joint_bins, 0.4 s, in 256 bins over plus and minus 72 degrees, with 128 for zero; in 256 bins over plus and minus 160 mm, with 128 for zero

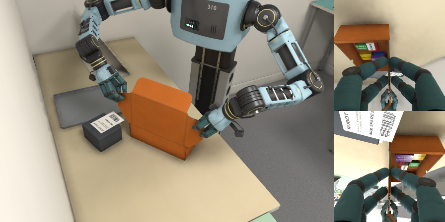R joints 58 62 -68 104 105 -64 -151, 466 -161 191, 2 60 -80, -100 -2 -5, 1, tips 19 -7 131, 19 10 131, -19 8 131, -19 -11 131. L joints 26 50 -26 106 87 -83 -148, 460 178 191, 5 -60 -80, 100 2 5, 2, tips 18 7 131, 19 -10 131, -19 -8 131, -19 10 131. Torso joints 753. Base. Camera 1128 409 858, -67 -36 -65, -50 86 3

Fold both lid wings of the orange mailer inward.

128 127 128 127 128 127 128 0 128 135 125 128 118 123 128 118 122 128 138 123 129 127 128 127 128 128 128 0 128 121 124 128 138 122 128 138 122 128 117 122 128 128 128 128
